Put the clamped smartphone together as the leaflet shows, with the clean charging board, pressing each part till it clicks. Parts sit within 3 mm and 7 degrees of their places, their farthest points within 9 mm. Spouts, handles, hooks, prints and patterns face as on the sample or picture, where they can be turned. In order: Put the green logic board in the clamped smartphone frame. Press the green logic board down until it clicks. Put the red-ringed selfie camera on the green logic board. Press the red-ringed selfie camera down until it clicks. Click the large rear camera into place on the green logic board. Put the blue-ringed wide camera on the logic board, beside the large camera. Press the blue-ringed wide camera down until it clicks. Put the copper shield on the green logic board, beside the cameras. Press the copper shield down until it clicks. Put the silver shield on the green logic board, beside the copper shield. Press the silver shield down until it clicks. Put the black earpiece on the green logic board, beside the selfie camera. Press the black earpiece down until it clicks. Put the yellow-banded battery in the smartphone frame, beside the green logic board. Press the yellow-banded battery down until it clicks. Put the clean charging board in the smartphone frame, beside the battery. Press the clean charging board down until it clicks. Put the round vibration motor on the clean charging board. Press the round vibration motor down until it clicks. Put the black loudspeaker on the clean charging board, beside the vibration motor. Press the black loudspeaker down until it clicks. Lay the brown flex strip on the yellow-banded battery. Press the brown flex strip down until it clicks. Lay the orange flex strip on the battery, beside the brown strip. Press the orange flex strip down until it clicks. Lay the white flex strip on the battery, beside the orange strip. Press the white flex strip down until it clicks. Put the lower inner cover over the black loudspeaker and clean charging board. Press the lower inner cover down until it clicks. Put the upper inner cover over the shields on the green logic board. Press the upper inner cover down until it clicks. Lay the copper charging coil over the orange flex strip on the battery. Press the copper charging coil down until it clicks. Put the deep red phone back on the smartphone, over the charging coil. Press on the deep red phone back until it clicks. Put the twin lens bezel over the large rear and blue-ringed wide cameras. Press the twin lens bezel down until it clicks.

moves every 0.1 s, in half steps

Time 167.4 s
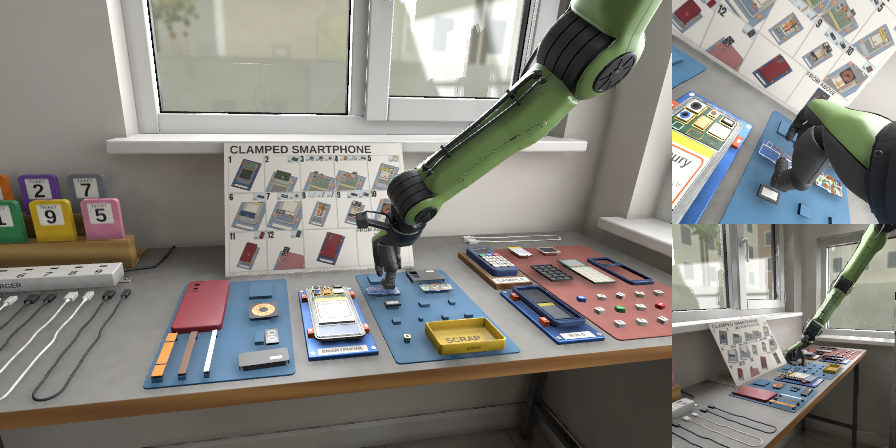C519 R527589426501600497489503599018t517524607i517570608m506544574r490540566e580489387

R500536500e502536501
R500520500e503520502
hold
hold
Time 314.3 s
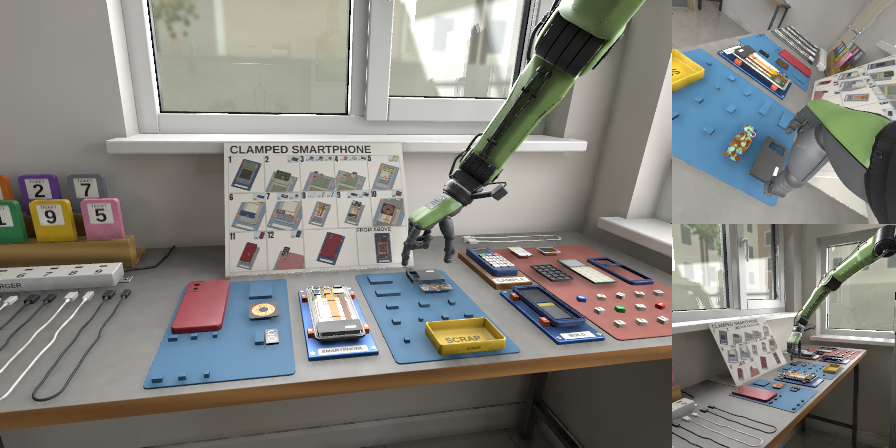C519 R552584444500600500401500483055t515499624i515594625m506543574r490540566e588480408

hold
hold
R500502500500500500500
hold
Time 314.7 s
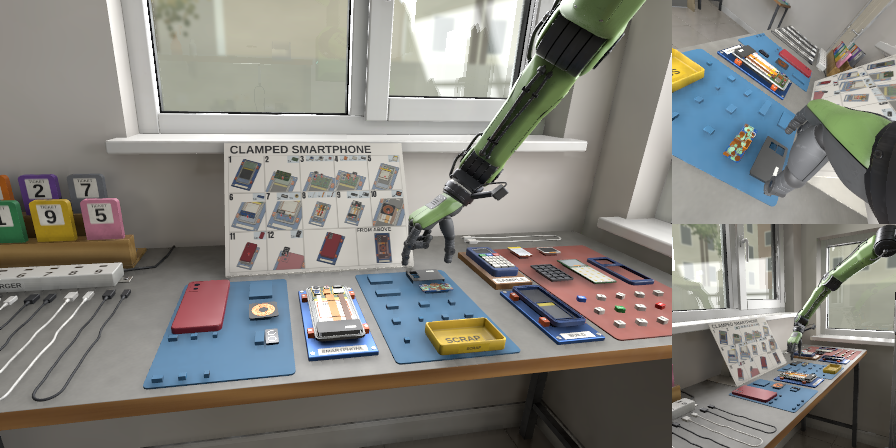C519 R552584444500600500401500484055t515499624i515594625m506543574r490540566e589480408

R500508500e500508500
R498522499e500522500
R500534500e500536500
R499538502e500538500
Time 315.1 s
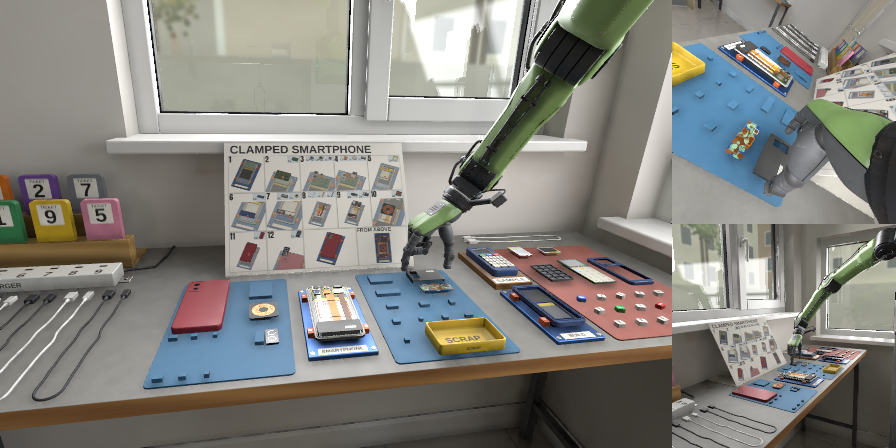C519 R552588444500600500401500484055t515499624i515594625m506543574r490540566e589485408

R499530502e500530500
R500514500
hold
hold
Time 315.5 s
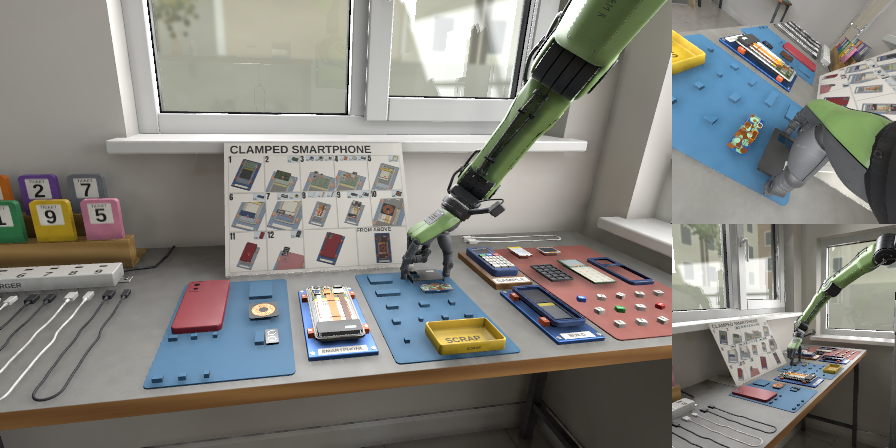C519 R552592444500600500401500483055t515499624i515594625m506543574r490540566e589489408

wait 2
Rt500509500i500491500
Rt500504500i500497500
Rt500509501i500492501m500500498r500500498
Rt501513500i501488500m500500497r500500497
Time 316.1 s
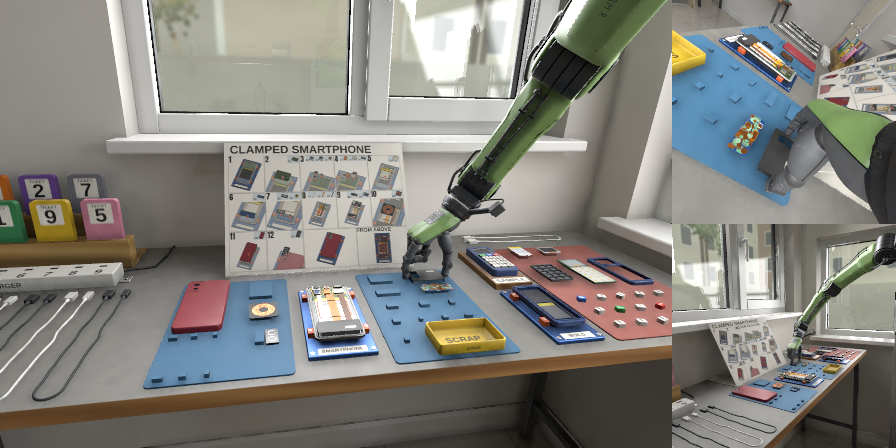C519 R552592444500600500401500484049t515503624i515590626m506543573r490540565e589489408

Rt501514500i501487500m500500497r500500497
Ri501489500m500500497r500500497
Rt501513500i501488500m500500497r500500497
Rm500500497r500500497
